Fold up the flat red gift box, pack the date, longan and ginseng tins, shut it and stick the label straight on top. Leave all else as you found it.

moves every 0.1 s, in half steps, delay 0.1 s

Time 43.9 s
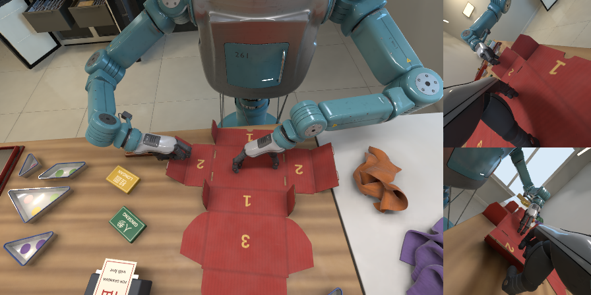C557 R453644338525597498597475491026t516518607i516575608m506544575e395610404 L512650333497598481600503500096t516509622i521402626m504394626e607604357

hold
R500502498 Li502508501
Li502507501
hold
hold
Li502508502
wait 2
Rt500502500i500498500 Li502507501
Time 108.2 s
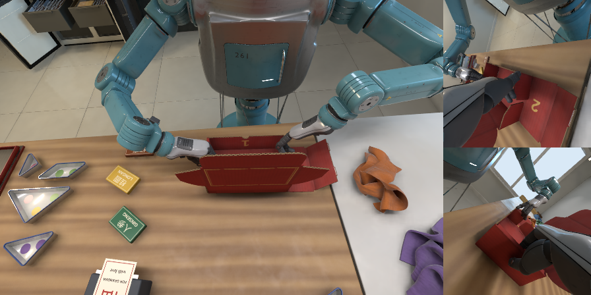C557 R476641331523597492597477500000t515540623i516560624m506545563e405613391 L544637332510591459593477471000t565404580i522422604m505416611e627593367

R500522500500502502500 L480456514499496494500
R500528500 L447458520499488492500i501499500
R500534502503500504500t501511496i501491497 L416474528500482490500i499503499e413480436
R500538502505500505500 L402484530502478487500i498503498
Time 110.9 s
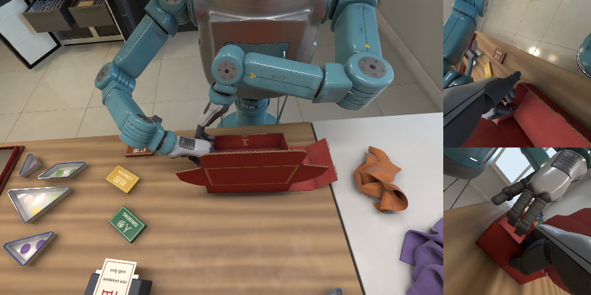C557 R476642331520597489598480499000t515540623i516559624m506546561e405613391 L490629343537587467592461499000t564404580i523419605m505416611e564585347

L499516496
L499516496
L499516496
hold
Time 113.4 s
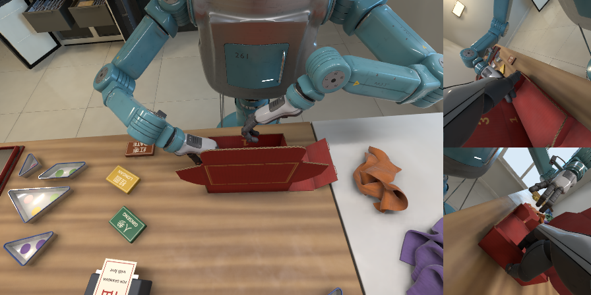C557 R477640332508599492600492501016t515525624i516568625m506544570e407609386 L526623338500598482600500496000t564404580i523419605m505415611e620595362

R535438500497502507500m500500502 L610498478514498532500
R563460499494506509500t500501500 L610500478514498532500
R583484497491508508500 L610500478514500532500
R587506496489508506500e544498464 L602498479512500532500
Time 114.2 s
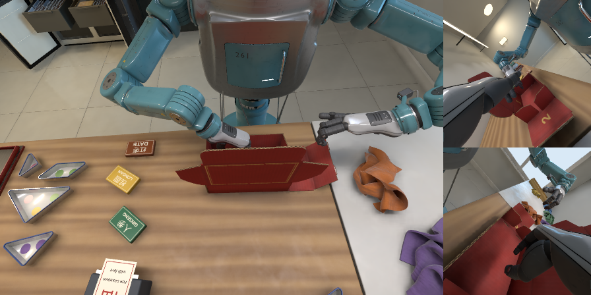C557 R497636331498599484600501494016t515525624i515568626m506544574e417608376 L559621332463593496593537500000t564404580i523419605m505415611e642595386

R500564500500500500500
R500546502500500502500
R500536500
R496536501501500504500i500501500
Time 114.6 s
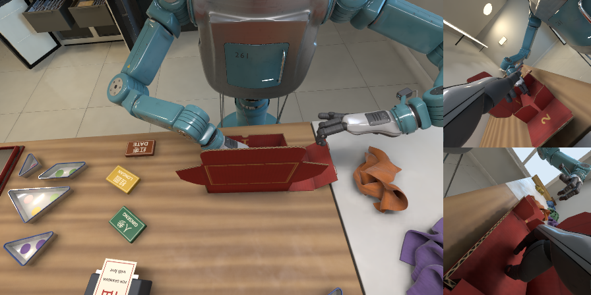C557 R498649331498599483600501494015t515525624i515567625m506544574e418614379 L559621332464593496593536499000t564404580i523419605m505415611e642595386

R496538501t500501500i500502500
hold
hold
Rt501505499i501498500m500500499
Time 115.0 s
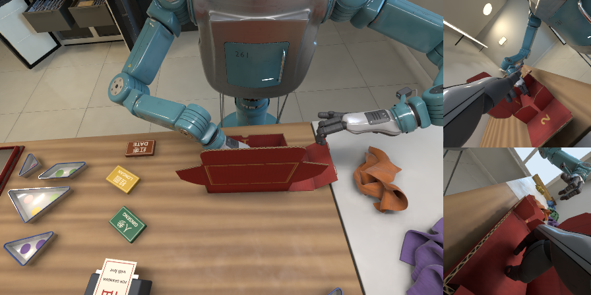C557 R498649331498598482600501494016t515524624i515566624m506544574e418614379 L559621333464593496593536499000t564404580i523419605m505415611e642595386

Rt501508499i501494500m500500497
Lt507509506i499498507m500504499
Rm500500497 Lt511537524i497490516m500518493
Ri501495499m500500497 Lt495569540i494481518m500532481
Rt501509499m500500497 Lt458590539i493479511m501533472
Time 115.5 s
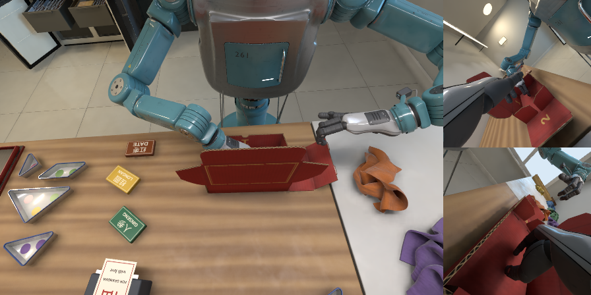C557 R498649331498598482600501494014t515525624i515565625m507544571e418614379 L559621333464593496593536499000t571414587i522416613m505421609e642595386

Lt447575523i497487504m500523473
Rt501506499m500500497 Lt456543507m500510484
Lt479522497i498499500m501503493
Lt490510497m501502495
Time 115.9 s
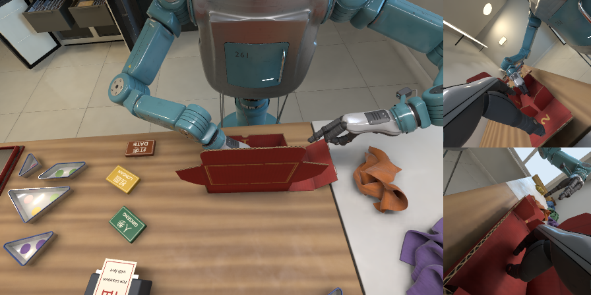C557 R498649331498598482600501494011t515528624i515565624m507544568e418614379 L559621333464593496593536499063t527503626i517394624m505454579e642595386

Rt501504499i501497500m500500497 L501504496t493499500i499502501
R492534499t501503500i501498500m500501498 L506512497502500502500t495489501i500508502
R492530499t501501500i501500500m500500499 L512520498503500504500t497484501i500511502
Rm500500502 L516524497503500504500i500512501
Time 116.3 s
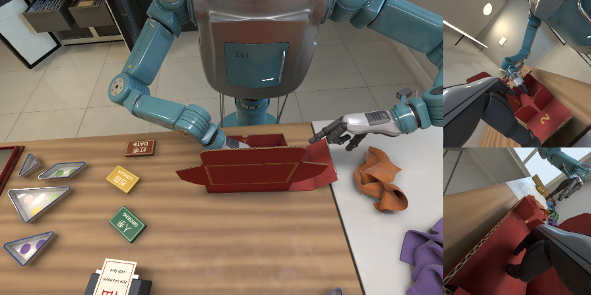C557 R498650331498598482600501494011t515528624i515565624m507544565e418614379 L559622333463593497593537499065t516507624i515397625m506456575e642595386

Rt500499501i500501501m500499504 L517524495501500504500t500491500i500511500
R492530501t500501500i500499500 L516524497503500506500t500490500i500510500
Rt501503500i501497500 L516524497503500506500t500487500i500510500
Rt501502500i501497500m500501499 L516524497i500510500
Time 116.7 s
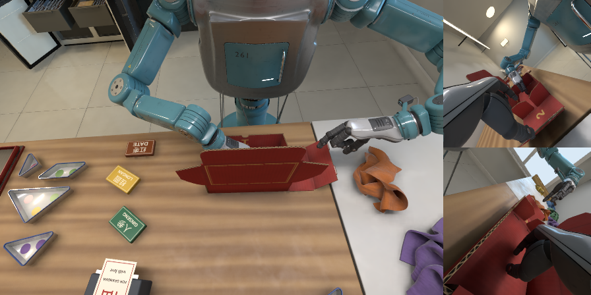C557 R498650331498598482600501494011t515528624i515566624m507543568e418614379 L563627333460592498592540500043t515492625i515412626m506456574e643596389

Ri501498500 L516524497501500504500t500490500i500510500
L512524498503500504500t500493500i500511500
Rt501501500 L508522497503500504500t500498499i500504499
Rm500500501 L502520498t500501500i500502500
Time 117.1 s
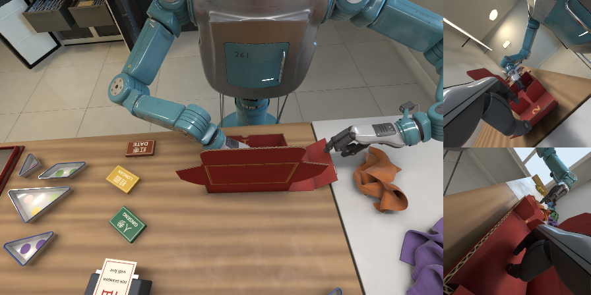C557 R498650331498598482600501494011t515529624i515566624m507544567e418614379 L566631333457590499590543500024t515480625i515424626m506456574e643598391

L500518498t500501500i500502500
L498516498t500494499i500508499m500500499
L495514497t500498500i500502500m499500500
L493514497t500495499i500504499m500500499
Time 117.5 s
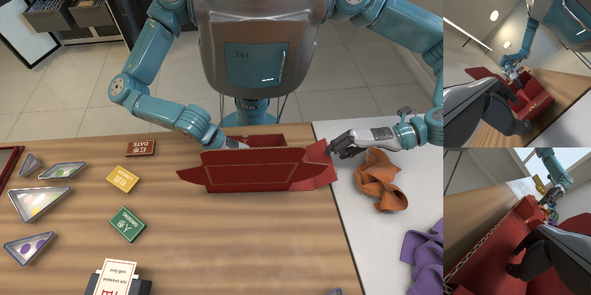C557 R498650331498598482600501494011t515529623i515566624m507544568e418614379 L566635333456590499590544501021t515479624i516429626m506456574e643599391

L493512497500500502500t500501500i500498500m500500501e499500496
L493512497
L493512495
Rt501502500i501497500m500500499 L491512497
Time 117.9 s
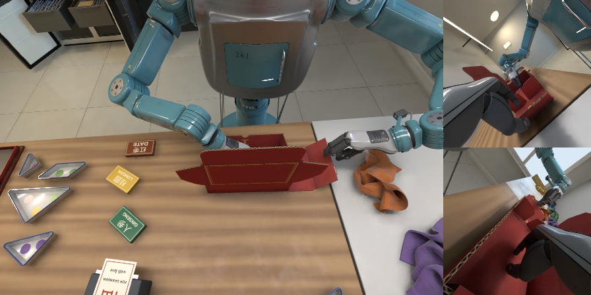C557 R498650331498598482600501494011t515529623i515566624m507544568e418614379 L565637333456590499590544501018t515477624i516430625m506456574e643600390

L491512497
L491512497
L493510497
L495508497
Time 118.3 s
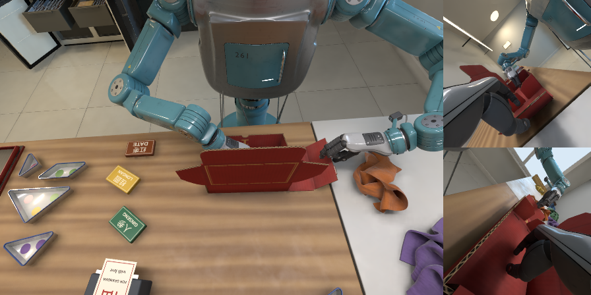C557 R498650331498598482600501494011t515529623i515566624m507544567e418614379 L563639333456590499590545500019t515477624i516430625m506456575e642601390

hold
L500502498
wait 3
L500502498
L500502500
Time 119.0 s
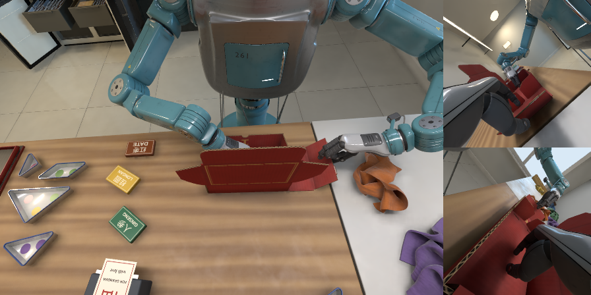C557 R498650331498598482600501494011t515529623i515566624m507544567e418614379 L563640333456590499590544501019t515477624i516430625m506456575e642601390

hold
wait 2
Lt500496500i499503500
hold
Lt500496500i500503500
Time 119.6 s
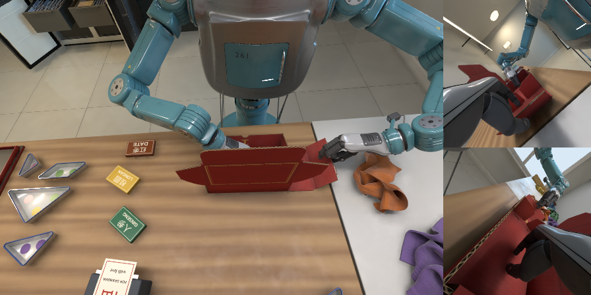C557 R498650331498598482600501494011t515529623i515566624m507544567e418614379 L563640333456590499590544501016t515475624i515431625m506456575e642601390

Lt500497500i500504500
Lt500497500i500504500
Lt500497500i500504500
Lt500497500i500504500
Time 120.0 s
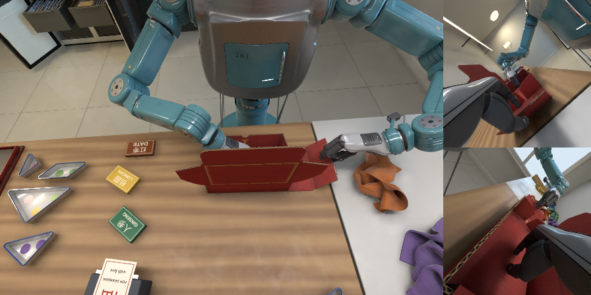C557 R498650331498598482600501494011t515529623i515566624m507544567e418614379 L563640333456590499590544501011t515472624i515435625m506456575e642601390

Lt499497500i500504500
Lt499497500i500504500
Lt500497500i501504500
Lt500497500i500504500
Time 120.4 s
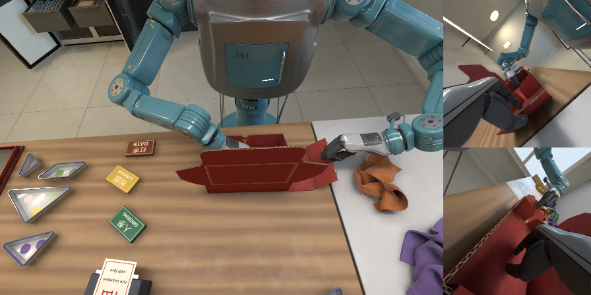C557 R498650331498598482600501494011t515529623i515566624m507544567e418614379 L563640333456590499590544501005t515468624i515439625m506456575e642601390

Lt500497500i500504500
Lt500497500i500504500
Lt500496500i500505500
Lt500496500i500505500
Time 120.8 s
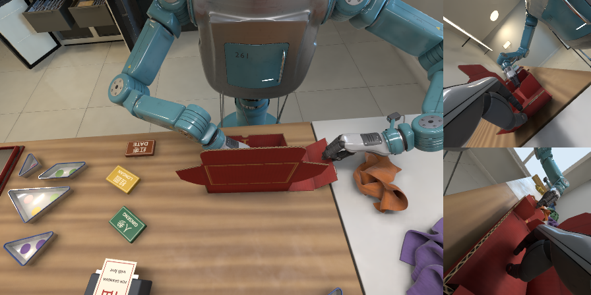C557 R498650331498598482600501494011t515529623i515566624m507544567e418614379 L563640333456590499590544501000t515465624i516444625m506456575e642601390

Lt500496500i501505500
Lt500496500
Lt500494498i501507497m500500499
Lt502486495i503514494m500500497
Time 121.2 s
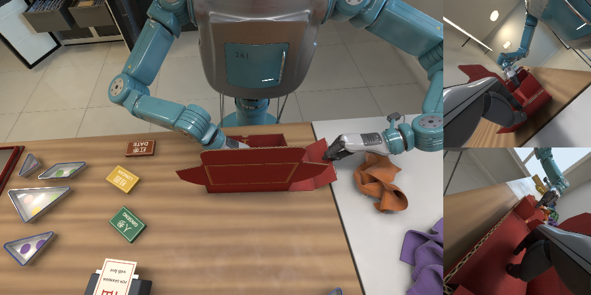C557 R498650331498598482600501494011t515529623i515566624m507544567e418614379 L563640333456590499590544501000t515463625i517447626m506456575e642601390

Lt503480491i504520490
L491496497502500489500t502481492m500500497
L475482498502500475500t502481492i503520491m500500497
L463470499500500465500m500500497
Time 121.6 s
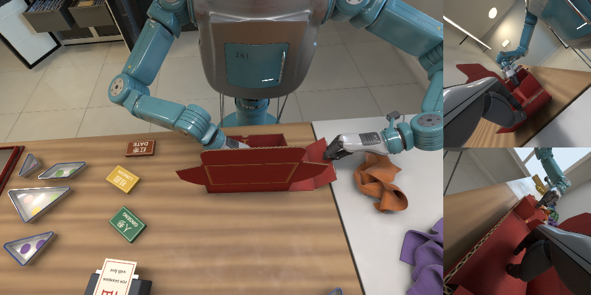C557 R498650331498598482600501494011t515528624i515566624m507544567e418614379 L562639333460592500592540501000t515461624i517449625m506456571e642601389

L459462499500500465500m500500497
L457458498502500465500
L453454496501500463500i504519491m500500497
L442456496501498463500
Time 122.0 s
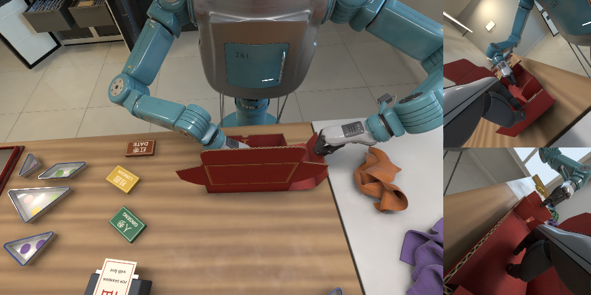C557 R498650331498598482600501494011t515528624i515566624m507544567e418614379 L554631333485599500599515501000t515461624i517449625m506456568e637597380

L433458498499498464500
L426464497499500462500m500500497e414464416
L422472496501500461500e402458418
L420484496501500463500
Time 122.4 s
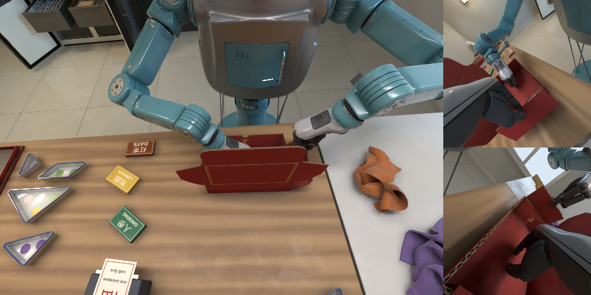C557 R498650331498598482600501494011t515528624i515566624m507544567e418614379 L541623333513599500599487501000t515461623i517449625m506456565e622592363

L420496496501500463500m500499498
L438502497499500472500
L469502497499500486500
hold
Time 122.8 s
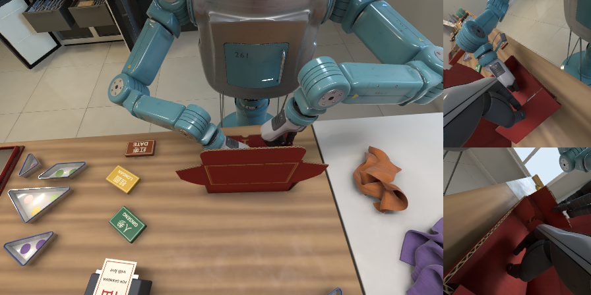C557 R498650331498598482600501494011t515529623i515566624m507544567e418614379 L528622333536593500593464501000t515460623i517448625m506455563e600585350

hold
hold
Rt500501500i500498500m500500501 Lt501491497i502510496
Lt501500500i500501500
Rt501501500 Lt500501500i500499500
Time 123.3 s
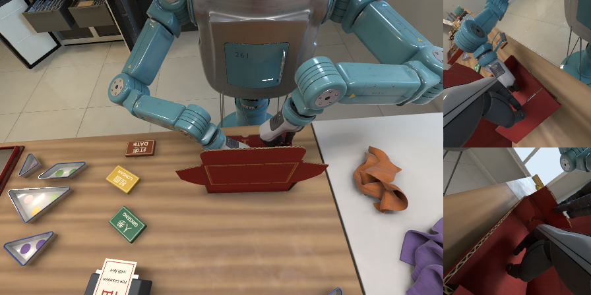C557 R498650331498598482600501494011t515528624i515566624m507544567e418614379 L528621333536593500593464501000t515460623i517448625m506455562e599584349

Lt500502500i500499500
Lt500502500i500499499
Lt500502500i500498500
Lt500509500i498488500m500501504
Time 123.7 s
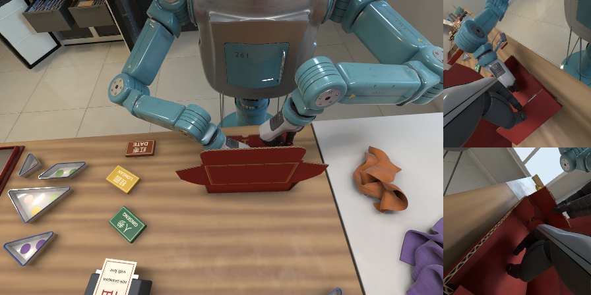C557 R498650331498598482600501494011t515528623i515566624m507544567e418614379 L528621333536593500593464501000t515463624i516446626m506455562e599584349

Lt500515500i498485500
Lt501517500m500501508
Lt501513500i500493500m500500505
Lt501508499m500500503
